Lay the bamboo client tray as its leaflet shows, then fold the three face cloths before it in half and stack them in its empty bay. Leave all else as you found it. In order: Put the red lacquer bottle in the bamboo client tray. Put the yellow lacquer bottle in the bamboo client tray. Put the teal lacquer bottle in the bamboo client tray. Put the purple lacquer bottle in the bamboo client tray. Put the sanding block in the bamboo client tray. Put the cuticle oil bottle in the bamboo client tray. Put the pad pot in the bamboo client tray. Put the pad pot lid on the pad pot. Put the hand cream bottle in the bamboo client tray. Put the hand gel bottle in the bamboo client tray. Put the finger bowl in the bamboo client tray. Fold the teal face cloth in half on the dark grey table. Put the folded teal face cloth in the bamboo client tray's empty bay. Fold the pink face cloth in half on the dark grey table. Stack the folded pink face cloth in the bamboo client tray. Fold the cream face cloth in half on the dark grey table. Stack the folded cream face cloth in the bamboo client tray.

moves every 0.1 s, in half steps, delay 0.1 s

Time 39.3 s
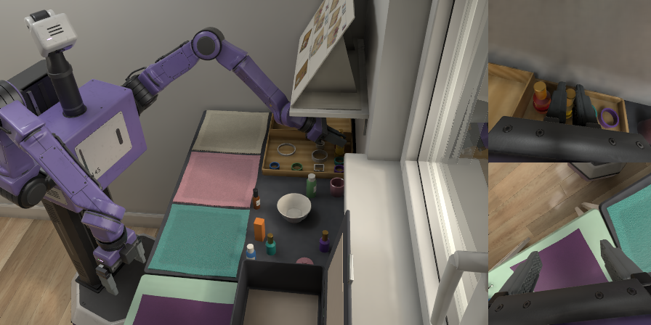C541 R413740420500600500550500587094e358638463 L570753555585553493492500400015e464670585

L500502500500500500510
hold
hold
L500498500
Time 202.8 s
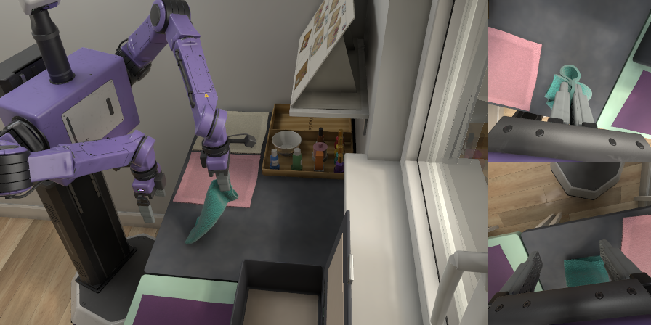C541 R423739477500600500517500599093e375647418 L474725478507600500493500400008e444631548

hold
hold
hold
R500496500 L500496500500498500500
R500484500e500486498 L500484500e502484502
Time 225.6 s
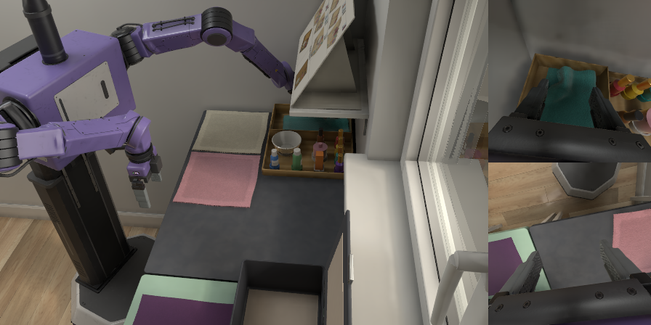C541 R423725476500600500517500599093e375633418 L561748595575565487483500401066e472650571

L496496502500500498500
hold
hold
hold
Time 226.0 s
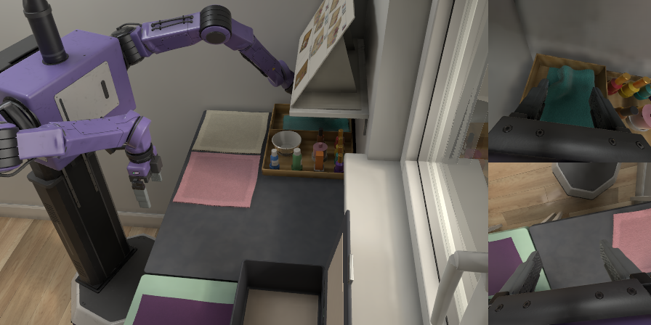C541 R423725477500600500517500599093e375633418 L559747596576564487483500401066e472649570

R503504516500498500468 L484498501500500498494
R506508534 L468496504e496484496
R513516559 L450494508498500496500e494478492
R516520577 L439492511498500494500e492476490
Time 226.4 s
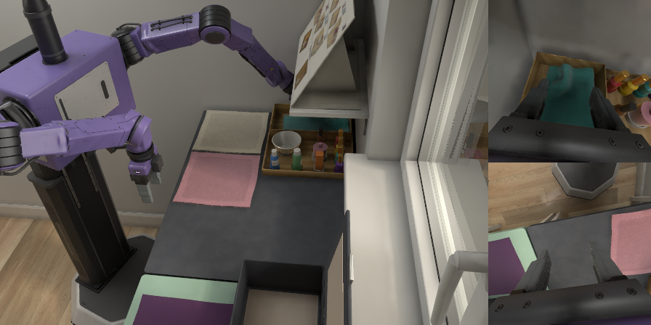C541 R423725479500600500516500599061e377632420 L557746596576563487483500401066e471648570

R519526593 L431492509498500494500e491476484
R523528601 L430490505e489474483
R523530605 L422484500500500502500e485466483
R523534605 L416478496502500508500e479454481
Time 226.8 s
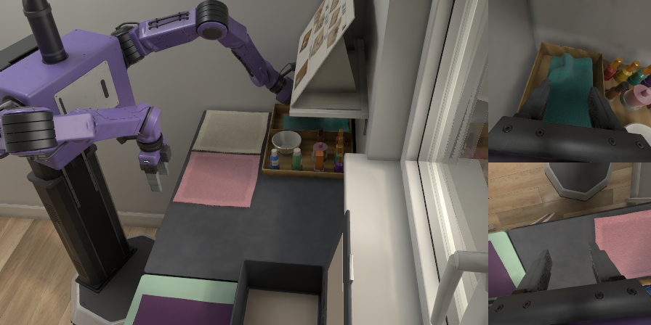C541 R427729494500600499516501599061e390633431 L545745597578561487484500401060e470643567

R521538605 L406474491503500514500e471442477
R521544603 L401470487503500518500
R521548601e552544589 L397468485503500522500
R521554597e546552588 L397466485503502522500
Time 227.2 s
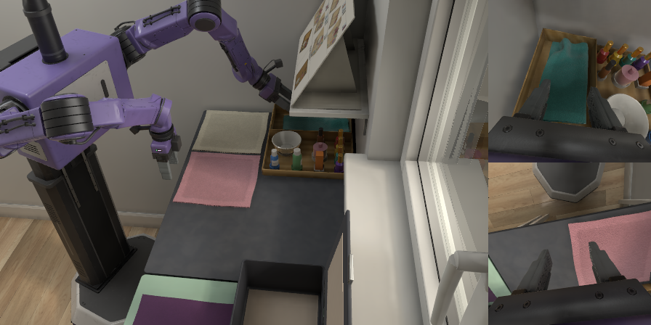C541 R431736513500600499516501599061e402638448 L529740596574566488484500401060e465634563

R519554593e538556582 L399468485503502522500
R518554587e531560572 L405468485503500520500
R514548575e523568553 L419474486503500518500
R513542563e518570543 L432478489501500516500
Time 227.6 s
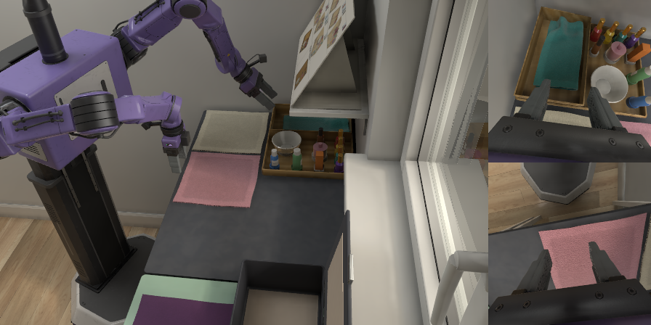C541 R435746530499600499516501599061e410648463 L511734594565575489484500401060e456622559

R512530547e511558527 L448484491501500512500
R508522532e507544520 L462488494502500508500
R505512518
hold
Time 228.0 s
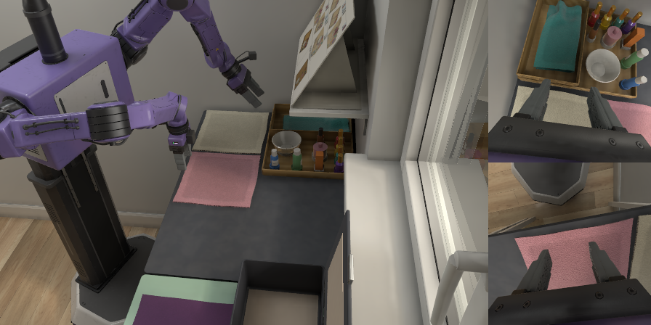C541 R437752540500600500516500599061e412658469 L500731592559580490484500401060e449616557

L498500500500500502500
hold
hold
hold
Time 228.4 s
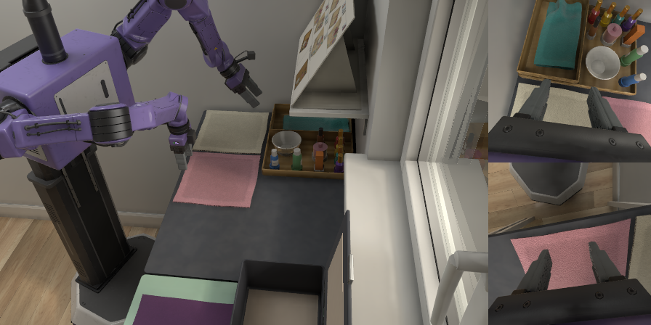C541 R437753541500600500516500599061e413660470 L499731592558581491484500401060e449615557

L500504496500502502500
L499516488502502506500e504502506
L497536476501502512500e510506508
L496554462503502520500e515510513
L495570444505502526500e521514517
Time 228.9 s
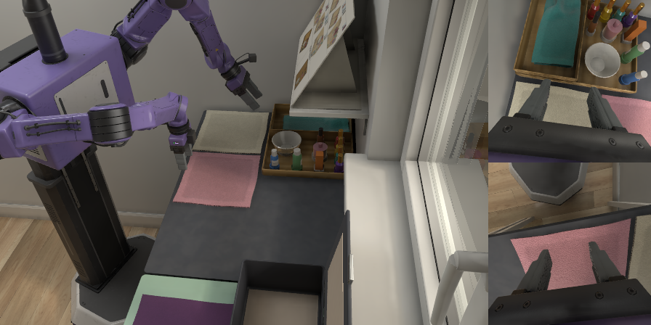C541 R437753541500600500516500599061e413660470 L499733590556583490483500401060e449615557

L490578427506502532500e525516521
L486580411506502534500e527518525
L481574399506502534500e529520529
L478564387506500534500
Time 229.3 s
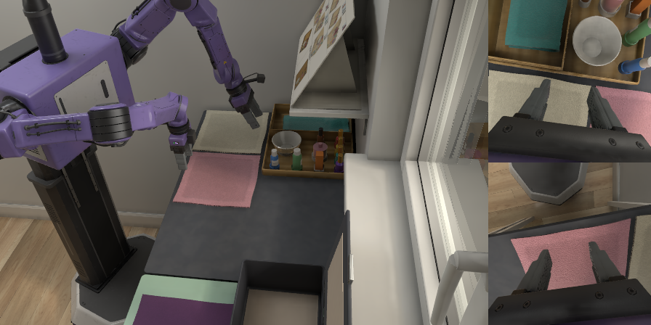C541 R437753541500600500516500599061e413660470 L498747578539592493482500402060e454618560

L476548379506500534500
L476528375506500532500
L478508379505500528500
L480492387505498526500
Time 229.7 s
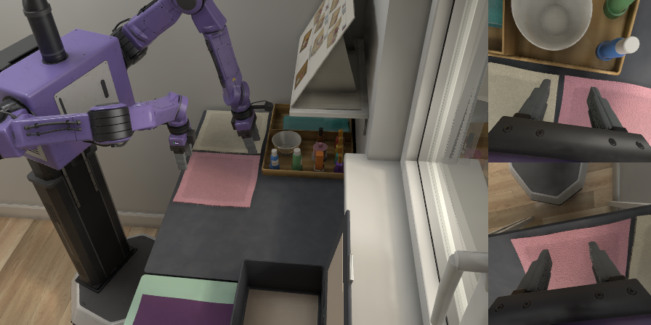C541 R437753541500600500516500599061e413660470 L494757557519598497482500402060e459623565

L483480401503498522500e518520533
L486472417503498518500e517518531
L491470435501498514500e513514527
L494474454502498510500e509510518
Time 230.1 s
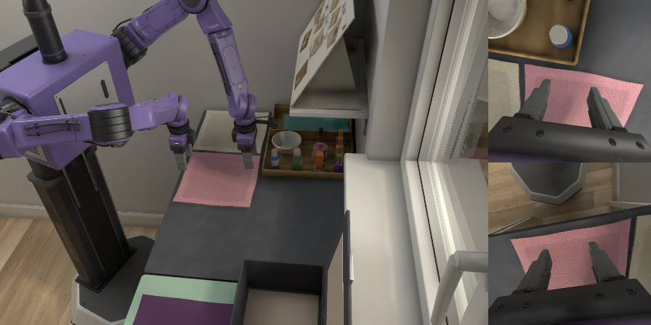C541 R437753541500600500516500599061e413660470 L490754538505600500483501401060e462626570

L495484472500500506500e506508510
L497492488500500504500e504504506
L498498496
hold
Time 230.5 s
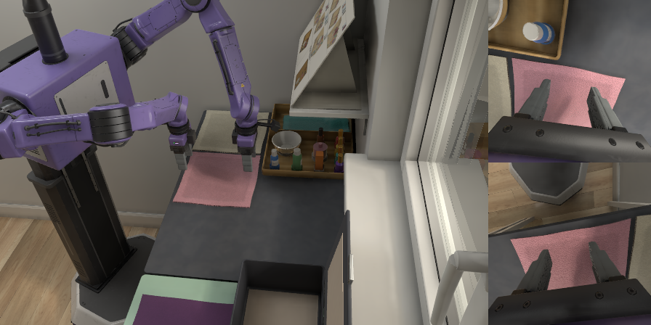C541 R437753541500600500516500599061e413660470 L490751531500600500483500401060e463627573

hold
hold
R500514500e500520494 L500516500
R500528500e502544492 L500532500
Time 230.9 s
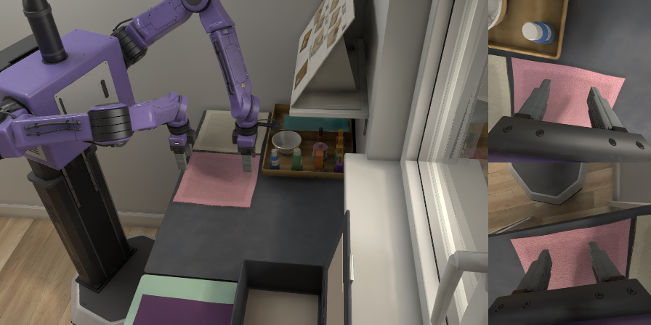C541 R437753541500600500516500599061e413660470 L490751531500600500484500401060e463628573

R500542500e498560490 L500548500
R502546500e498564494 L502556500
R500544500e496556494 L502554500
R498536500e496546498 L500544500
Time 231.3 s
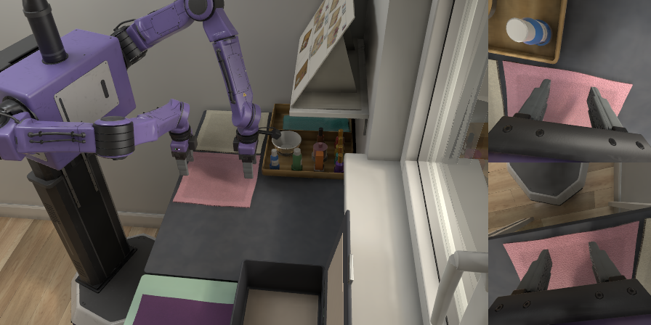C541 R437760541500600500516500599061e413669469 L490759531499600500484500401060e466632570

R498530500e496538498 L500534500
R500526500e496532500 L500528500
R500526500e494534498 L500528500
R500522500e494530498 L500524500
